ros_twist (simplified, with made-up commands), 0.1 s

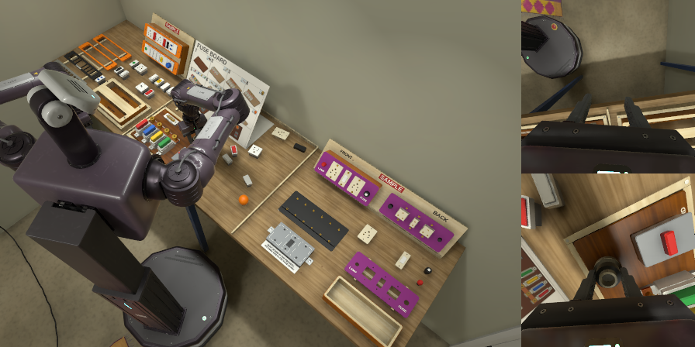R 515 -65 49, 0 0 -100, -65 76 0, 42. L 420 344 131, 0 0 -100, 70 71 0, 58. Base. Camera -353 -515 1270, 52 10 -85, 20 -98 0

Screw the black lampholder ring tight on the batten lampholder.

right_twist: {linear: {x: 0.000, y: 0.000, z: 0.000}, angular: {x: 0.01, y: 0.00, z: -1.94}}
right_gripper: {position: 0.033}
left_twist: {linear: {x: 0.000, y: 0.000, z: 0.000}, angular: {x: 0.00, y: 0.00, z: 0.00}}
left_gripper: {position: 0.058}
cmd_vel: {linear: {x: 0.000, y: 0.000}, angular: {z: 0.00}}
